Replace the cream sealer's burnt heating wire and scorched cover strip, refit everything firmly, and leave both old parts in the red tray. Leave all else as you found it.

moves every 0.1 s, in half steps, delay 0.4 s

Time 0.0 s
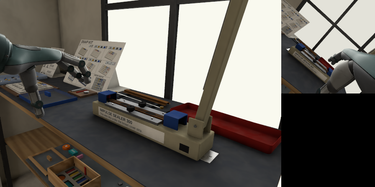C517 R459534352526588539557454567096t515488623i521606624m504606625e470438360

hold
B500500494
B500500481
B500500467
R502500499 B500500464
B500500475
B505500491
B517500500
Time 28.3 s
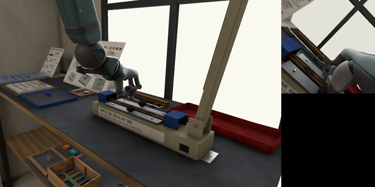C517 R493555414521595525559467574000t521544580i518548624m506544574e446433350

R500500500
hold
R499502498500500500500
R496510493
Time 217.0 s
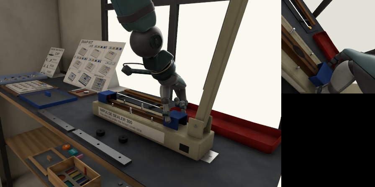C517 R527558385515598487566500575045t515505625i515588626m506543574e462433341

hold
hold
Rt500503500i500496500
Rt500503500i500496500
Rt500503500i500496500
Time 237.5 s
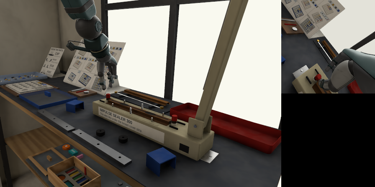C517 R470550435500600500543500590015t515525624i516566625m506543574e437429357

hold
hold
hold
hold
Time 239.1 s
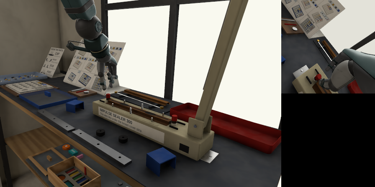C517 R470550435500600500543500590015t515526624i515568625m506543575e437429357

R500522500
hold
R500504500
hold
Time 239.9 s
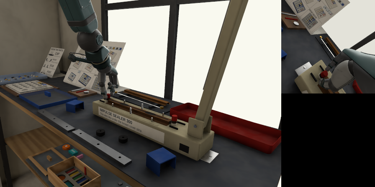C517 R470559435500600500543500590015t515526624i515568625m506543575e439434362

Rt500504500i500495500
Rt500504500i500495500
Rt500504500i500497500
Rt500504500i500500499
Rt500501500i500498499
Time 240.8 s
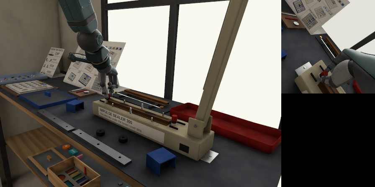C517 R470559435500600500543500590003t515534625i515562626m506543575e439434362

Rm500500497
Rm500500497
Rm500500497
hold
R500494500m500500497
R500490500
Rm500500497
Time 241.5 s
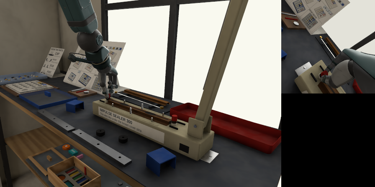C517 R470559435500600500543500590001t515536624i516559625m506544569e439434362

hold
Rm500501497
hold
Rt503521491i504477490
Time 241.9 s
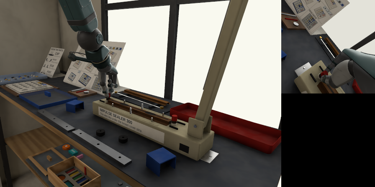C517 R470558435500600500543500590001t515536624i516559625m506544566e439434362

Rt503518493i504480492
R500498500t502516494i502482493
R500490500t503514496i499484494
R499480498t504512496i500485494
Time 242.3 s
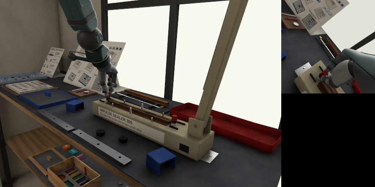C517 R470558435500600500543500590001t515536624i516559625m506545563e439434362

R499476498i502486495
R500480500t502512496i502487496
R500488500
Rt500511496i502488496
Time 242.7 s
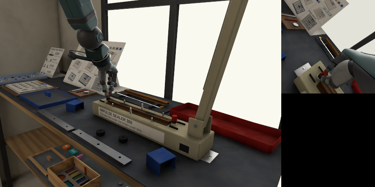C517 R470557435500600500543500590002t515535624i516559625m506545563e439433361

hold
hold
hold
hold
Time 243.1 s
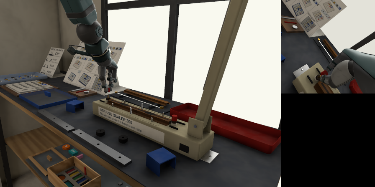C517 R470553435500600500543500590002t517535624i516559626m506545563e438431359

Rt500511497
hold
hold
R497496488
R492490472
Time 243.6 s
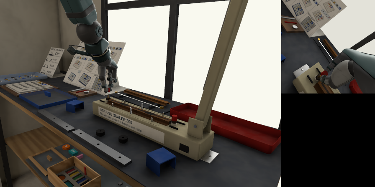C517 R470553435500600500543500590002t516534624i516559626m506545563e438431359

R484492446500502500500t501510497i502490497
R480496425500504500500
R477500413500504500500t500510497
R478506410500504500500
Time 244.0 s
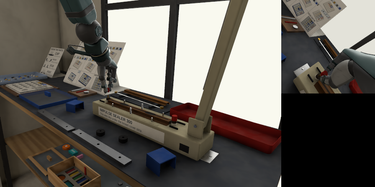C517 R469553433500600500543500590003t516534624i516559625m506545563e437430359

R480528420498504501500
R484552439498504501500
R492572465
R499580487
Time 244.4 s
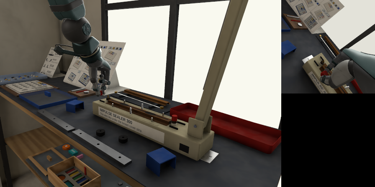C517 R465552418500600501546499589003t516534624i516559626m506545563e435424351

R501574497
R500562500
R500542500
R500528500
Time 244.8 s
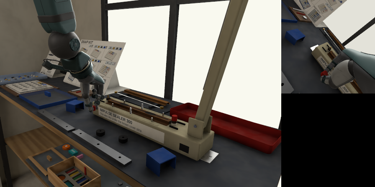C517 R462564407500600500548500588003t515534624i516559626m506545563e437426353

hold
R500504500
hold
hold
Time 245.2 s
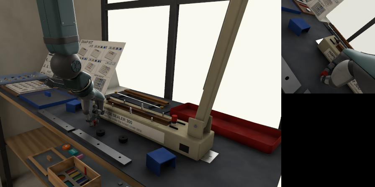C517 R462575407500600500548500588003t515534624i516559626m506545563e443436363

Rt501505499i501495499
Rt500499500i500499500
Rt500498500i500502500
Rt500496500i500504500
Rt500492500i499510500m500500502
Rt500492500i499511500m500497504
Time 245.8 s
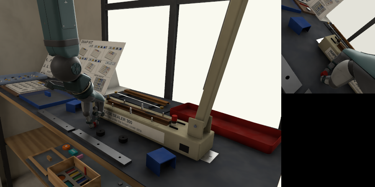C517 R462576407500600500548500588003t515534624i516559626m506545563e443437364

Rt500495500i498511500m500499507
Rt500499500i499508499m500500506
Rt500501500i499505499m500500506
Ri499502500m500500505
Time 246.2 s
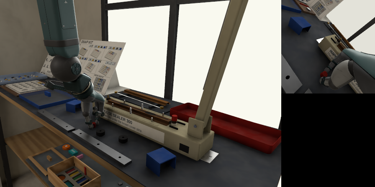C517 R462576406500600500548500588009t515529624i516561625m506545563e443437364

Ri500497501
Ri500495501
Rt500502500
Rt500504499i501497499
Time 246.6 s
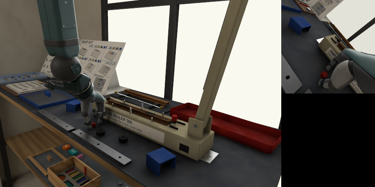C517 R462576407500600500548500588019t515524624i515573625m506543570e443437364

Rt499500500i501497500
R500490500t500499500
R500472500
R500448500
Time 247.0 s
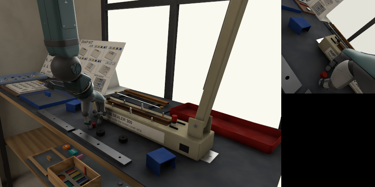C517 R462576407500600500548500588016t515526624i515570626m507543574e443437364

R499428498i499500500
R501414497
R503410501
R520422494500506500500
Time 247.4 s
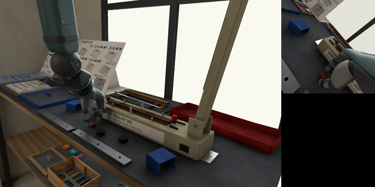C517 R462574407500600500548500588015t515526624i516568626m507543574e442435362

R551442484500514500500
R579466475498520501500
R593488471498524501500
R601500468500524500500
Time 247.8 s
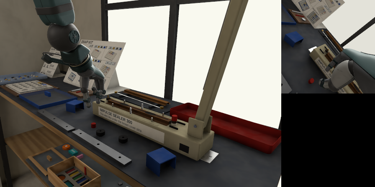C517 R463555406500600500548500588015t515525624i515568626m507543574e435423349

R604502466499524498500
R605502463499524498500
R605502463500522500500
R603504465499522498500
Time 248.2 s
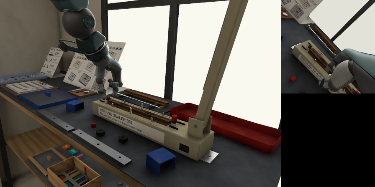C517 R479549401499600500561500579015t515525624i515568626m507543574e437420341

R605504463501520497500
R602504463501520497500
R594502465500518500500
R579502471500514500500
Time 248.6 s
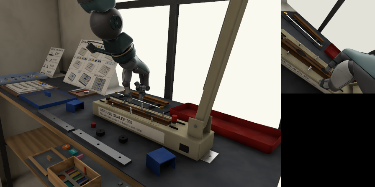C517 R497549396499600500572501570015t515525624i515568626m507543574e445422340

R559504477499510498500
R535504484
R516502492
R505500497502502499500
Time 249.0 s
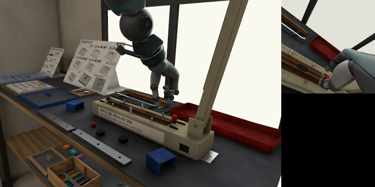C517 R518549389499600500581500559015t515525624i515568626m507543574e454426338

hold
R500500500500500500500
R500508500
R500522500
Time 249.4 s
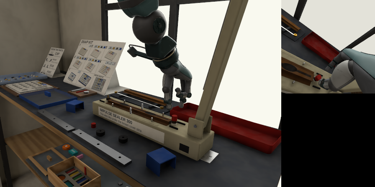C517 R526550386500600500584500555015t515525624i515568626m507543574e458428337

R501532497
R501532497
R500528500
R498526501
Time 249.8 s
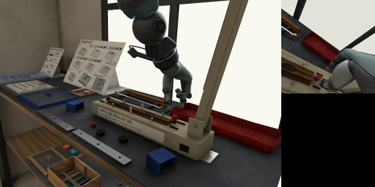C517 R526551386500600500584500554015t515525624i515568626m507543574e458429338

R500518500
hold
hold
hold
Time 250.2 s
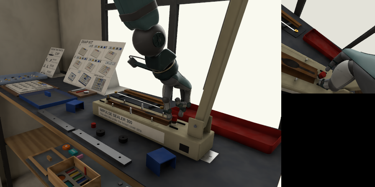C517 R526558386500600500584500554015t515525624i515568626m507543574e462432340

hold
Rt500505500i501493500
hold
Rt500505500i501493500
Rt500504500i501493500
Rt500504500i500493500
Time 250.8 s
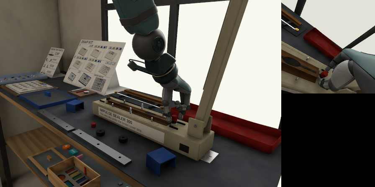C517 R526559386500600500584500554015t515525624i515568626m507543574e463433340

Rt500504500i500498499
Rt500502500
Rt500509498i502487496m500500499
Rt502517494i504477492m500500497
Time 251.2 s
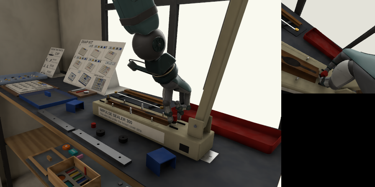C517 R526559386500600500584500554006t515531624i516561626m507543574e463433340

Rt502524490i505471487
Rt503524490m500500497
R497500502t503524490i503471487m500500497
Ri504472487m500500497
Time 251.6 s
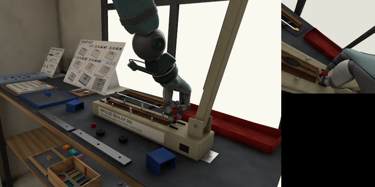C517 R526559386500600500584500554003t515533625i516560626m507543574e463433340

Rt506522491m500500497
hold
Rt507523491m500500497
R496496500
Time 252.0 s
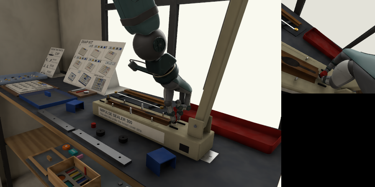C517 R527559386500600500584500554000t512536624i517557626m507543570e463433340

R496492500
R496492500t508523491m500501498
R496492500
hold
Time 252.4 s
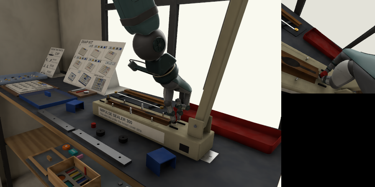C517 R527559386500600500584500554000t512535624i516557626m507543567e463433340

Rm500501498
Rt506520492i505475489
Rt506517494i504478491
Rt506515494i504480492
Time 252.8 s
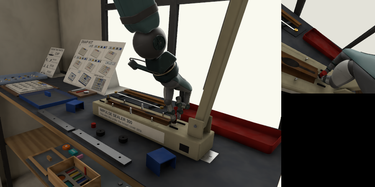C517 R527558385500600500584500554000t514536624i516557626m507544564e463433340

R497490502t505513495i503482493
R495480503t505512496
R493476504t506510497
R497478502t500510497i502485495
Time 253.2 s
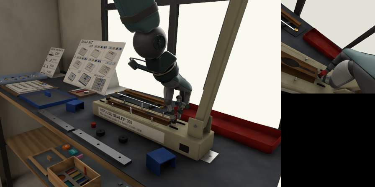C517 R527558385500600500584500554000t514536624i516557626m507545563e463433340

R502486499t499507498i502492497
Rt498500502i500502502m500498512
hold
Rt499502501
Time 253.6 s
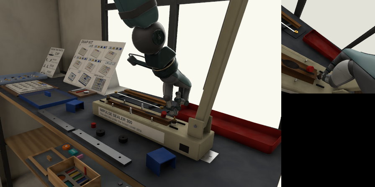C517 R526555386500600500584500555000t518539623i517549624m507545562e461431339

R502500499t499505500
Rt500506498i500495498m499500500
R500500500
Rt500500499i499501500
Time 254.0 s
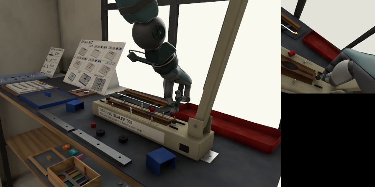C517 R526553386500600500584500554000t516538624i517552626m507543571e460430338

Rt500493499i498512501
Rt500490500i498519502m500500501
Rt500491500i498515500
Ri499508499
